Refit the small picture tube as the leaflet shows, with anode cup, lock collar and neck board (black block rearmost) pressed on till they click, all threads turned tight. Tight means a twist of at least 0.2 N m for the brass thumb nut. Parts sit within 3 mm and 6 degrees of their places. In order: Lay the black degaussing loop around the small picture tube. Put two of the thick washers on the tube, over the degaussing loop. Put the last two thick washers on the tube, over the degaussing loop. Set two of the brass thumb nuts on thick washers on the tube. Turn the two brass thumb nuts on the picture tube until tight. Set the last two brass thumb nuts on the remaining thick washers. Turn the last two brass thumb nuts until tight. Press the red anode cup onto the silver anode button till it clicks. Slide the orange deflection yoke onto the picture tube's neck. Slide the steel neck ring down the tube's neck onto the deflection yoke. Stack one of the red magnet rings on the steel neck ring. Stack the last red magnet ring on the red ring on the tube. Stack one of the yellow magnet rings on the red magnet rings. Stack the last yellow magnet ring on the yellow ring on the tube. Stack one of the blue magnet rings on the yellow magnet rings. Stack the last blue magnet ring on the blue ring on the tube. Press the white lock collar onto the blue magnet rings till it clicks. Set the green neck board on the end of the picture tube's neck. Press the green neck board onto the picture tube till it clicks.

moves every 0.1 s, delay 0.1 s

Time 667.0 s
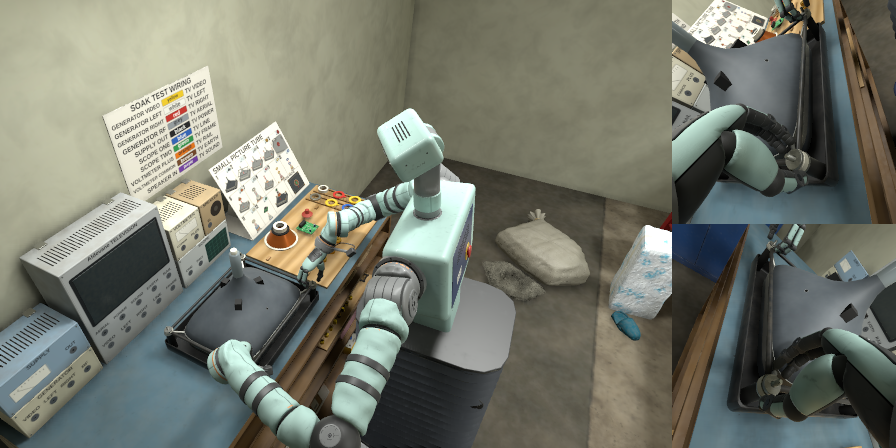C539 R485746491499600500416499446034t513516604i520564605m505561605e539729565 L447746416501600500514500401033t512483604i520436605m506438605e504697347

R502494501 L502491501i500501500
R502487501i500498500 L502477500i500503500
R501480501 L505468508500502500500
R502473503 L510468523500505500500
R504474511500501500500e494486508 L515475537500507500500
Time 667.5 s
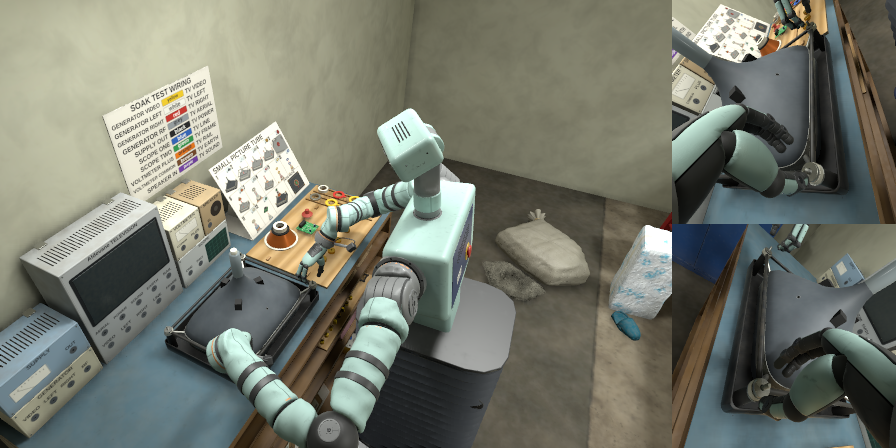C539 R486738492499600500416499446033t513516604i520562605m505562605e535724566 L449734421500600500510500401034t512483604i520437605m506438605e501689347

R507484522500502500500e507491516 L520486546500509500500
R510493531500502500500e519495522 L523494551500509500500
R511500534500502499500e526499523 L524496552501507500500e469515522
R511503534500502499500 L525497552501504500500e469522526
R511504533500502500500 L526498551501502500500e468524531
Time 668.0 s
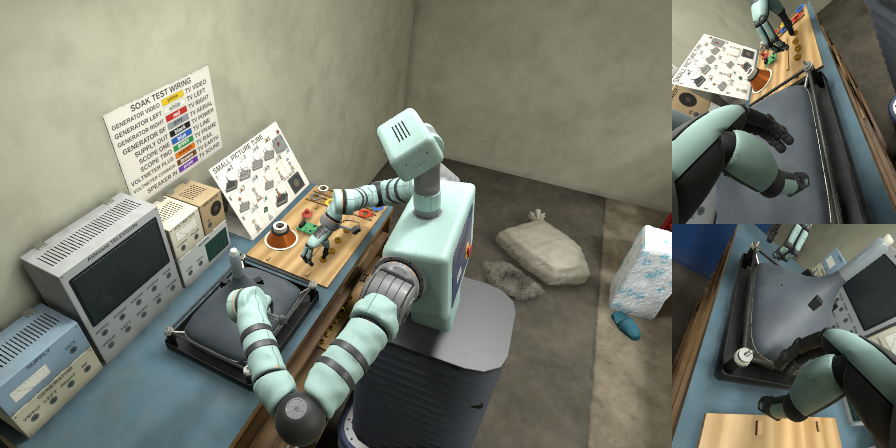C539 R489735506499600499414499449033t513516604i520562605m505562605e542722575 L459731445500600499498499400034t512483604i520437605m506438605e488689354

R511504533501503500500 L527498550e469525536
R511504534501503500500 L527498551e469525542
R511504534500502500500 L526499552501499501500e470524548
R511504534500502499500 L525501552501497501500e473523553
R511504534500503499500 L524502552501495500500e477522557
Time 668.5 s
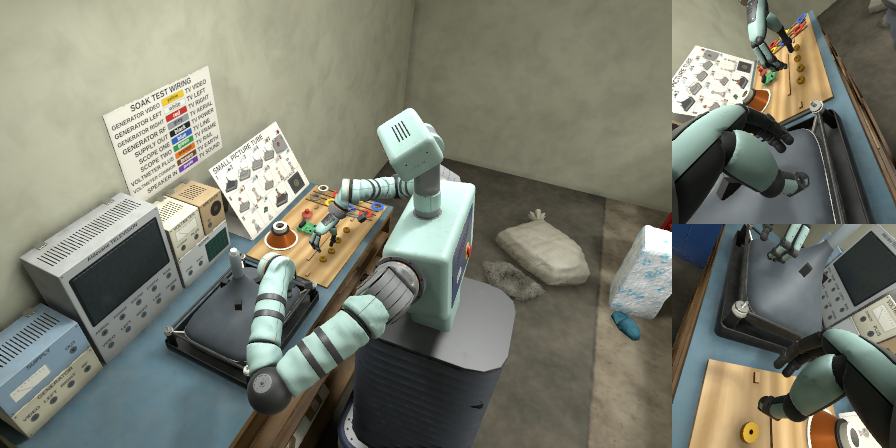C539 R495737526499600499412499453033t513516604i520562605m505562605e564720587 L473732475500600499499499400034t512483604i520437605m506438605e468704381

R511504534501503500500 L523503552501494500500e482520561
R511504533501503500500 L521505552501492500500e488518563
R511504533 L520506553501489500500e494516563
R511504533500502500500 L519508553501487500500e500514564
R511504533500503500500 L517509553501486501500e505513562
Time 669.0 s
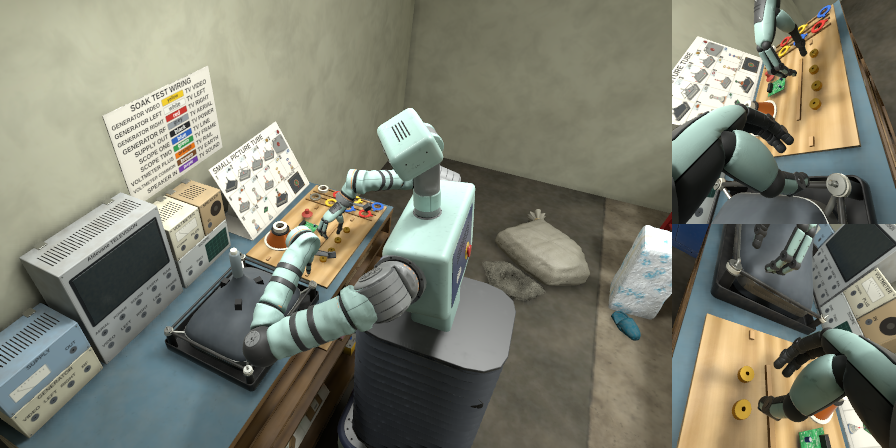C539 R500740543500600500410500457033t513516604i520562605m505562605e580716591 L483735501500600499514499401034t512483604i520437605m506438605e462711408

R510507532501503500500 L516510553500485501500e511511561
R509513529501503500500 L516511552501485500500
R507519523 L515516548501485501500
R505523514 L513526542501487501500
R503523507 L510531530501491501500
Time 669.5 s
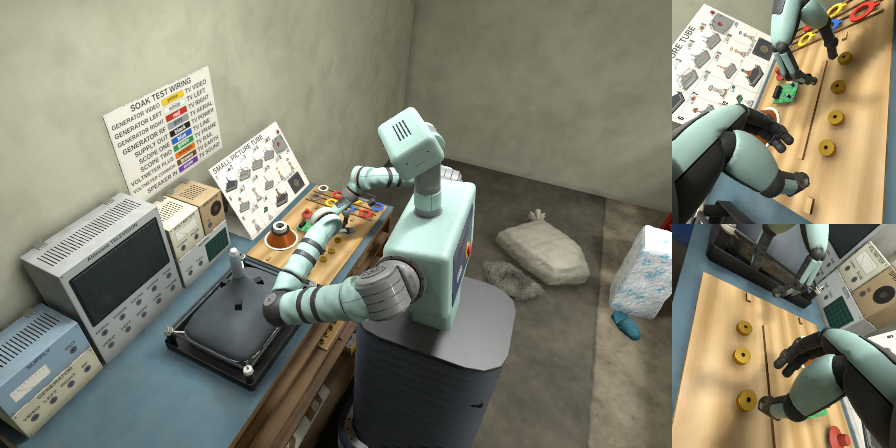C539 R505749559500600500408499461033t513516604i520562605m505562605e596715589 L491745531500600499543499410034t512483604i520437605m506437605e471718444

R501518502 L505530514502495501500
R500510498500501500500 L503523504
R501503498 L502510500501500500500
hold
hold
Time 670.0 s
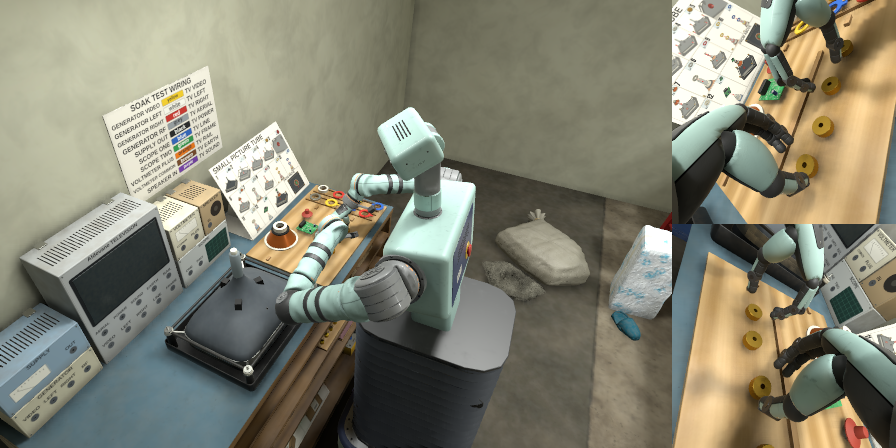C539 R506755560500600500408500461033t513516604i520562605m505562605e597718587 L492755535500600500547500412034t512483604i520437605m506437605e475722446

hold
L500499499
hold
R499498497
hold
R500498498
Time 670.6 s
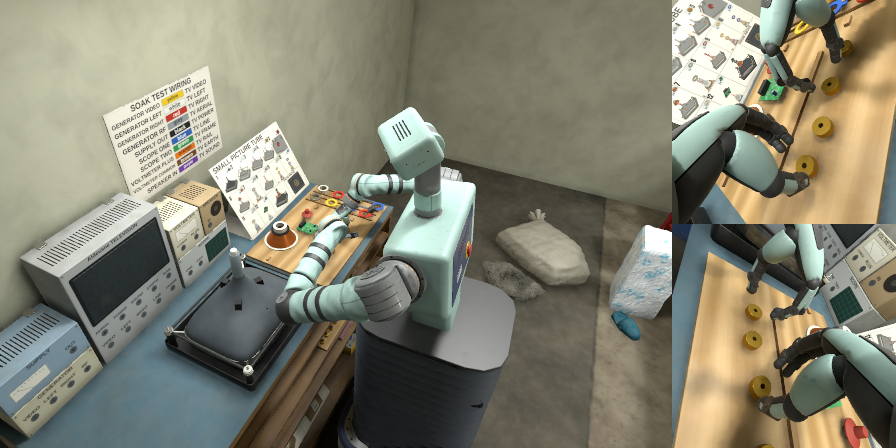C539 R505755560500600500408500461033t513516604i520562605m505562605e597718587 L492755535500600500547500412034t512483604i520437605m506437605e475722446

hold
hold
R500506499 L500505498
R500513498e500512493 L500512498
R501514498e501513492 L500515498
R501512499e501509493 L500513498
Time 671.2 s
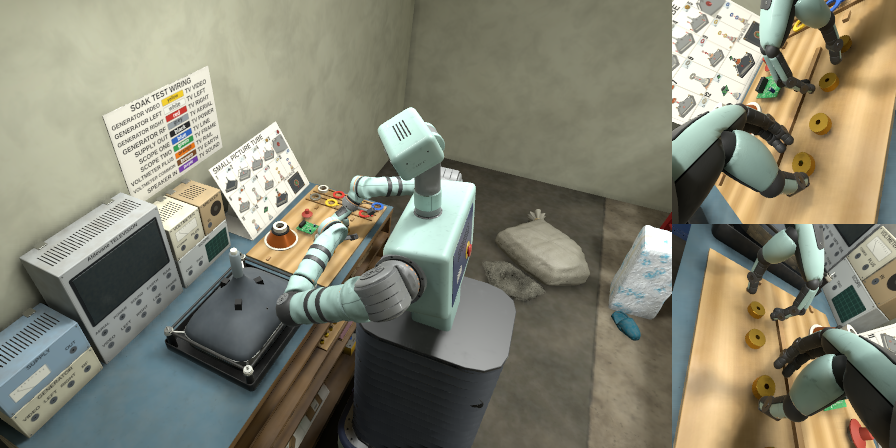C539 R505759560500600500408500461033t513516604i520562605m505562605e597722585 L492759535500600500547500412034t512483604i520437605m506437605e476724445

R500507499 L501507499
L501501499
hold
hold
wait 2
L500498498
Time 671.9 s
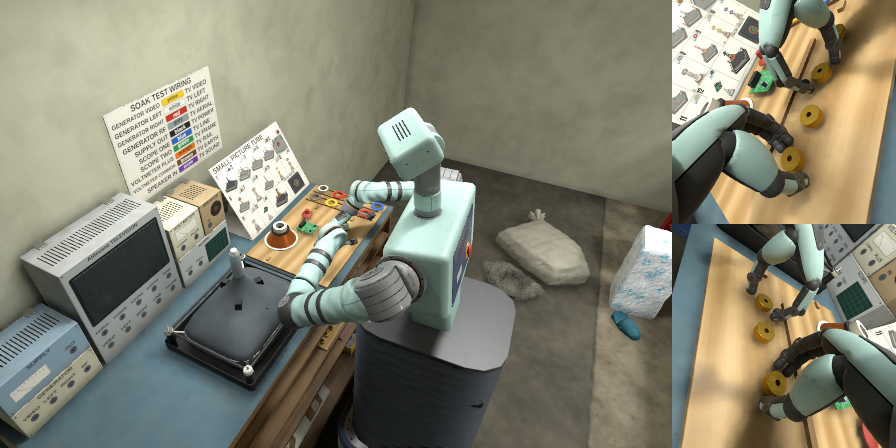C539 R505762560500600500408500461033t513516604i520562605m505562605e597723584 L492762535500600500547500412034t512483604i520437605m506437605e477725444

hold
L500499498
hold
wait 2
Rt500505500i500496500m500496500 Lt501495500i500504500m500505500
hold
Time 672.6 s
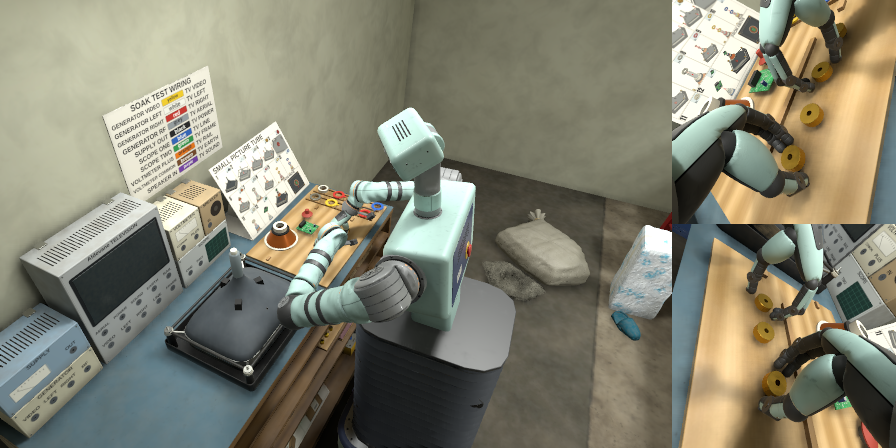C539 R505762560500600500408500461032t513517604i520561605m505561605e597723584 L492762534500600500547500412032t512483604i520438605m506438605e477725444

Ri500496500 Li500504500m500505500
Rt500504500i500496500m500496500 Lt500496500i500504500m500505500
Rt500504500i500496500m500496500 Lt500496500i500504500m500505500
Rt500504500i500496500 Lt500496500i500504500m500505500
Rt500499500i499500500m500496500 Lt500501500i500505500m499500500
Rt500502499i499499500m500499500 Lt500497499i500501500m500502499
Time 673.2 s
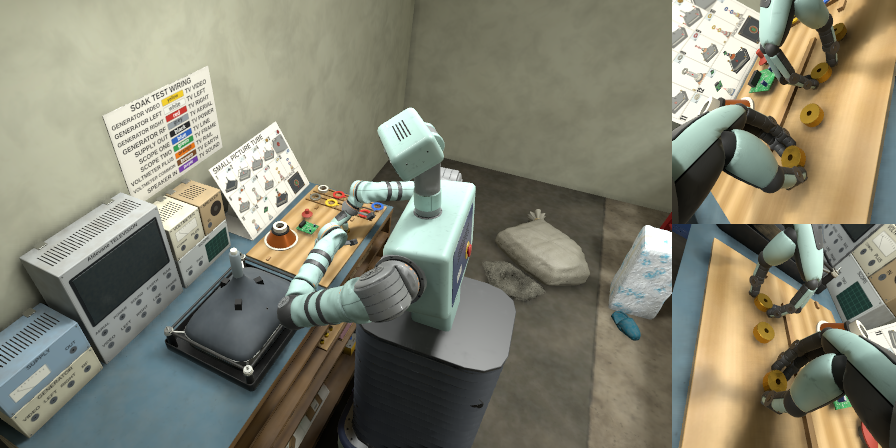C539 R505762560500600500408500461021t513522605i520556605m505556605e597723584 L492762534500600500547500412021t513478605i520444605m506445606e477725444

Rt501507498i499497499m500498499 Lt500492498i500502499m500504498
R501499499t501510498i500496499 Lt501490497
R501496499t501507498i500497499 L500491499t501493498m500503499
R501491499t500506499 L500477499t501493499m499504499
R500484499 L500463496i499503500
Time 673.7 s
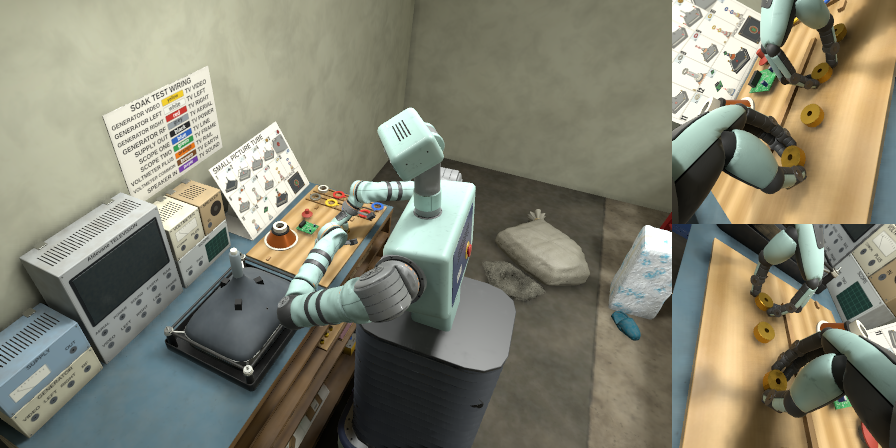C539 R505761560500600500408500461019t513524604i520556605m505555605e597722584 L492759534500600500547500412020t513477604i520444605m506445605e476724445

R500479498i499496499m500497499 L499453492500502500500t500493499e486481503
R500476498 L496451483500505500500t500492498i499504499m500505498
R499472498t501507498 L493456471500509500500t500491498
R497471497 L490467460500512500500m500506498
R494471496500501500500i500496499 L488479452499514500500m500505498
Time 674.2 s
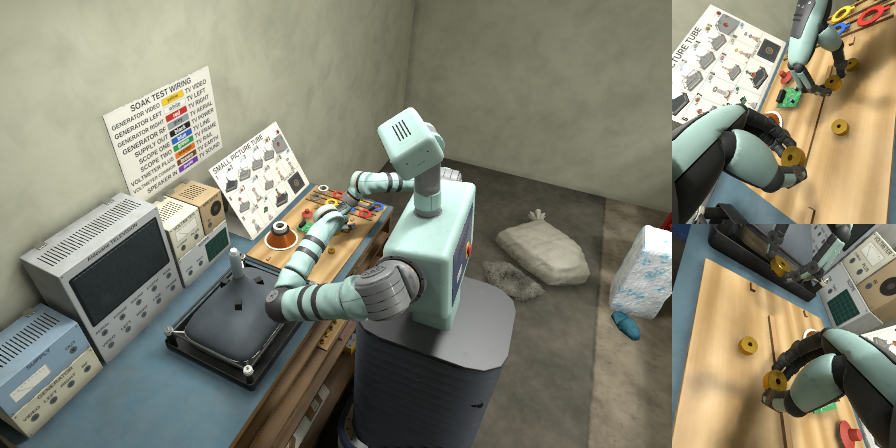C539 R505749559500600500408500461019t513524604i520556605m505555605e594715590 L490736525500600501538501407019t513477605i519445605m505445605e466715437

R491473494500502500500m500497499e482491508 L487488447499515500500
R487476492500503500500 L486493446499515500500
R483479491500503500500i499495499 L485496446499514500500
R481482490500503500500t501508498 L484496446499512499500e505495437
R479486489500504500500 L483497447499510499500
